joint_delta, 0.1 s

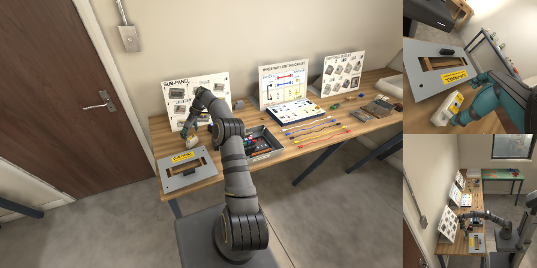R joints 15 58 15 49 18 93 -123, 542 14 99, 0 0 -100, -45 89 0, 72, tips 13 -3 104, 18 81 105, 3 82 105. Torso joints 560. Base. Camera 15 133 682, 64 -22 -74, -32 -95 0

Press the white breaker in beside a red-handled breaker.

R506521497503498484489501t500499500i500500500m500501500 B500500500
